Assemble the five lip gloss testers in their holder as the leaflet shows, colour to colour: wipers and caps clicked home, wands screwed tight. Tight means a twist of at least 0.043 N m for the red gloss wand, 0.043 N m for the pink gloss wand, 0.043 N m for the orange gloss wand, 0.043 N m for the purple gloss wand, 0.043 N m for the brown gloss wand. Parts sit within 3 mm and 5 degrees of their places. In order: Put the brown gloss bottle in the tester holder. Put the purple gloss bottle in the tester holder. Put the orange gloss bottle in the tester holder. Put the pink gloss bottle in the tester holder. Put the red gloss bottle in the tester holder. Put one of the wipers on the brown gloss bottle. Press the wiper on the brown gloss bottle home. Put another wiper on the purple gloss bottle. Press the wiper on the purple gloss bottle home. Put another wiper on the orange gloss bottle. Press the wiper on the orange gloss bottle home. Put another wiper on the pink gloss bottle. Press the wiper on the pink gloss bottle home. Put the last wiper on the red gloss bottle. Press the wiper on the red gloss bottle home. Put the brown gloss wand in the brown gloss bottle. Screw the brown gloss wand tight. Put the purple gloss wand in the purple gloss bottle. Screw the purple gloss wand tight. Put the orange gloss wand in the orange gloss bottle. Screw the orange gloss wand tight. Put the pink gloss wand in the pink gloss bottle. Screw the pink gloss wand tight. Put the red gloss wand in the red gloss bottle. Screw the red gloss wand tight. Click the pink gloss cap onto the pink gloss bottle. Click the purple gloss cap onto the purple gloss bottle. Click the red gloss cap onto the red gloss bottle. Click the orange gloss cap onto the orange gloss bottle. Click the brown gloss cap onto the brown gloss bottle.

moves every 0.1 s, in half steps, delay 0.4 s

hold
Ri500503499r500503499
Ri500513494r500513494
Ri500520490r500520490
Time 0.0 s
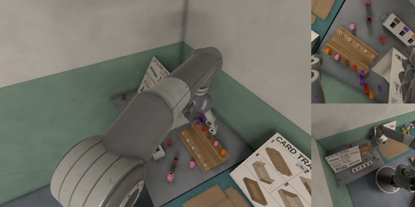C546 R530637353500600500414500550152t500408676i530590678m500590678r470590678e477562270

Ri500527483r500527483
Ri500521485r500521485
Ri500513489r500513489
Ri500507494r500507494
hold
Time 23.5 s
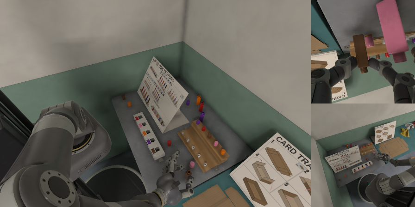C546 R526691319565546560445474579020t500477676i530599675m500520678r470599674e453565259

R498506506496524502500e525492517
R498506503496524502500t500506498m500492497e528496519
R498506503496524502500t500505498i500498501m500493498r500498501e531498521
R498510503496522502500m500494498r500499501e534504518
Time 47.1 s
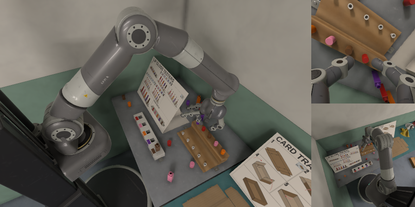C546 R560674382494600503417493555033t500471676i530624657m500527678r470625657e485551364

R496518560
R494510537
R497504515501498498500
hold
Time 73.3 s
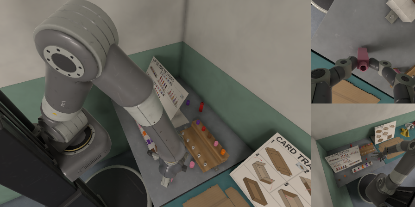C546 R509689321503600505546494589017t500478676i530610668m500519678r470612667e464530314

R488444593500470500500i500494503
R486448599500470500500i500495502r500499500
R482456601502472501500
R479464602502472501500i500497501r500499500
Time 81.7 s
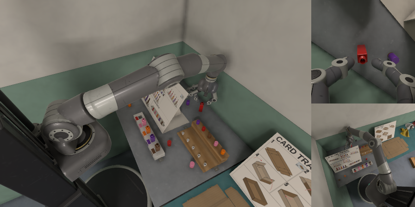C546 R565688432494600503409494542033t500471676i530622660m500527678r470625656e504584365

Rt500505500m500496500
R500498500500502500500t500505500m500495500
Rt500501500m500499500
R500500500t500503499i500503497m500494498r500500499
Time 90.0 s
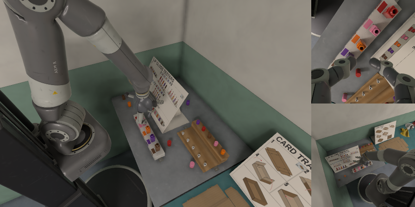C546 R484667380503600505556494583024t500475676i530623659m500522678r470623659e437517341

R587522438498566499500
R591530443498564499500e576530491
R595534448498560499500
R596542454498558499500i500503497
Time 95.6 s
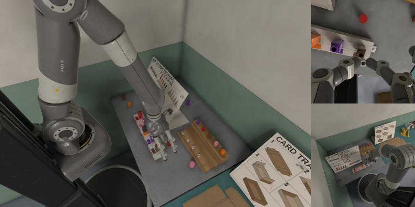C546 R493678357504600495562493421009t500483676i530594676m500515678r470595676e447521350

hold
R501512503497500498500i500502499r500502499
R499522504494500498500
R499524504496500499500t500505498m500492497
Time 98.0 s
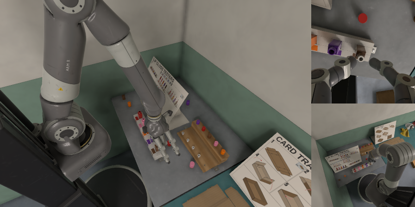C546 R494680355504600492562491422024t500475676i530618662m500522678r470618663e450522352

R501516498r500501499
R501520498
R502520497
Rt500498501
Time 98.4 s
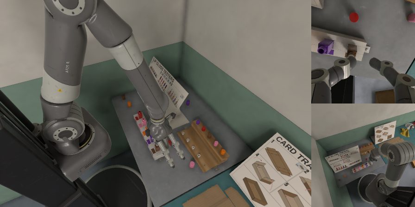C546 R497681352504600492562491422024t500475676i530625657m500523679r470624658e452523352

hold
hold
R502502497t500497502e499502504
R506488494497502498500t500497503
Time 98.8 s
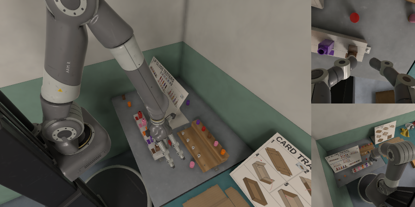C546 R497681352504600493562492422023t500476675i530625657m500523679r470624657e453523351

R523484491497510498500
R544484489498520499500t500501500
R571488485500528500500
R592492482502532501500
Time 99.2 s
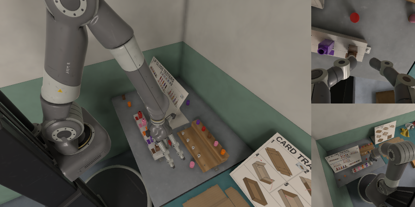C546 R497681352504600493561492421025t500474676i530625657m500523679r470624657e452523350

R603504483503536499500
R607518488501538498500
R603534495501540498500
R595548502501538498500
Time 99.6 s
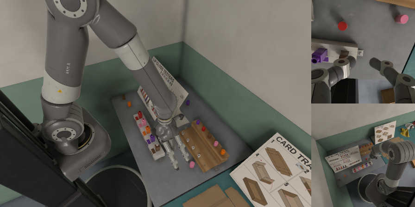C546 R509678349503600492547492412025t500474676i530625657m500523679r470624657e458525350

R584554504502530497500
R570552507502524497500
R550540505502516497500
R535526502499508497500
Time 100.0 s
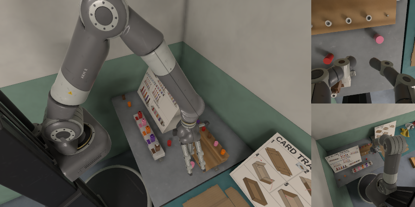C546 R532683348500600493520493402025t500474676i530625657m500523679r470624657e475537354

R519512501
hold
R499500502501500498500
hold
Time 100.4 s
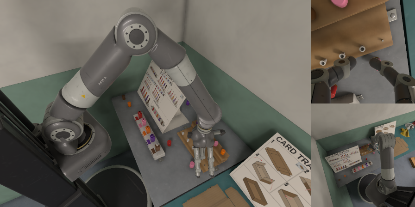C546 R546693349499600494504494400025t500474676i530625657m500523679r470624657e485548357

R500502500
R498514499
R498526496t500501499m500498499
R499532497t500504499i500499501m500494498r500498502
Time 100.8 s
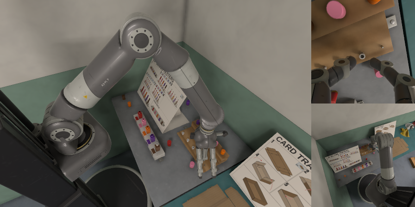C546 R547694349500600494503494400025t500474676i530625657m500523679r470624657e486548357

R500530500t500501500i500500499m500499500r500501500
R500518500t500503499i500499501m500496499r500499501
Rt500500501i500502498m500502501r500501499
hold
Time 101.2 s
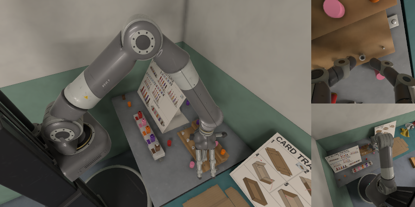C546 R547698348500600494503494400023t500475676i530625657m500522678r470624657e488551357

Ri500503498
Rt500504500m500496500
R500500500500498500500t500506500i500501499m500495500
R500500500500496500500t500506500m500495500
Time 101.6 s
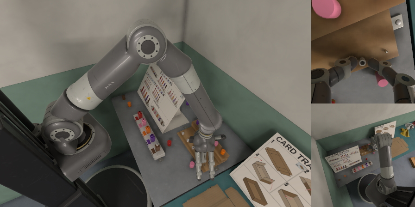C546 R547701348500600494503494400019t500477676i530623659m500519678r470624657e489552357

R500500500500498500500t500506500m500495500
R500500500501502498500t500501500m500498500
R500500500501504498500t500504498i500498501m500494497r500498502
R500500500500502500500t500507497i500495505m500489495r500493506
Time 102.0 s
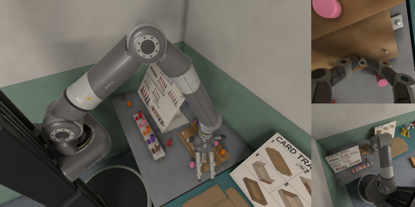C546 R547701348500600494504494400013t500480676i530625657m500517678r470625657e489552357

Rt500510496i500493506m500485494r500493506
Ri500492506r500492506
R498496499t500510496i500492506r500492506
R498484499i500492506r500492506e493488493
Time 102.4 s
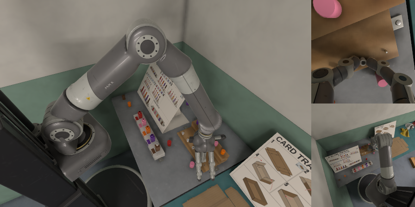C546 R547701349501600494503494400010t500482676i530623658m500515678r470624658e489552357

R496472502i500492505r500492505e486480493
R480470508500504500500i500492505r500492505
R458472515500508500500i500492505r500492505
R436468524500510500500i500492505r500492505
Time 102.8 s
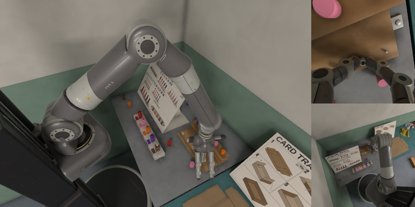C546 R547700348500600494503494400008t500483676i530614665m500514678r470614666e488551356

R421460531500512500500i500492504r500492504
R410454536499516502500
R408452539499516502500
R409452542499518502500i500497501r500497501
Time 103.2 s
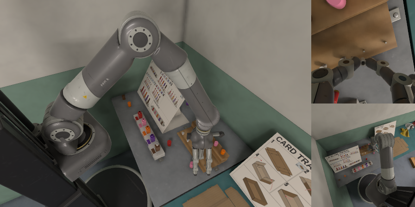C546 R541694351501600494499494400008t500483676i530604672m500514678r470604672e481543358

R408456544499520502500
R403470543501518503500
R400482541501516503500
R404492534499512502500e442474497
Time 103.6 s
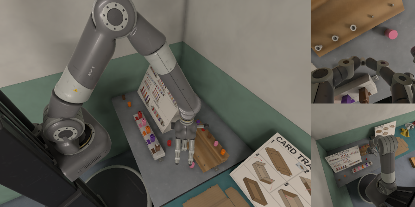C546 R521684359500600494487494401008t500483676i530597675m500514678r470597675e463531362

R414498527499506502500
R436502517
R456502511502502501500
R478500504
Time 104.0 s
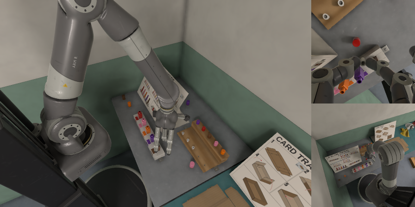C546 R500678367499600494474494404008t500483676i530595676m500514678r470595676e448524363

R494500501
hold
hold
R499512502497500501500
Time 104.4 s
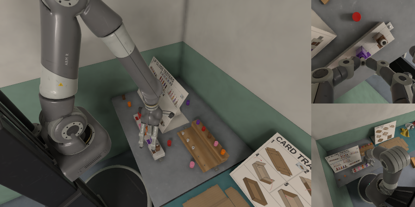C546 R487678371499600494472494404008t500483676i530595676m500514678r470595676e442522362

R499522502
R501524503499500502500
R502518501
R500510500
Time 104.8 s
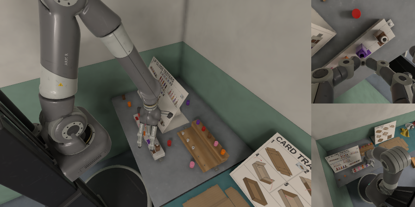C546 R487678371499600494472494404008t500483676i530595676m500514678r470595676e443522363

hold
hold
hold
R501508498
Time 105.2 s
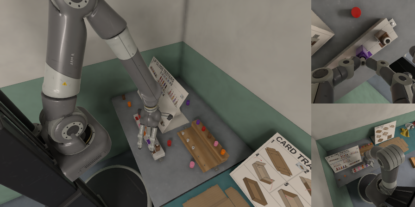C546 R487683371498600493472493404008t500483676i530595676m500514678r470595676e447525366

R500514500t500507497m500489496
R500510500t500502499m500496499
R500502500t500499500m500501500
R500498500t500498500m500502500
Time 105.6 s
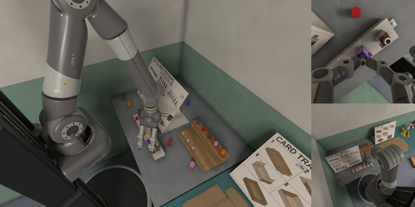C546 R487684371498600493472493404008t500483676i530595676m500514678r470595676e448525366

R500496500t500497500m500503500
R500490500t500496500m500504500
R498484499t500494500i500514493m500506500r500514493
R497478493i500520489r500520489
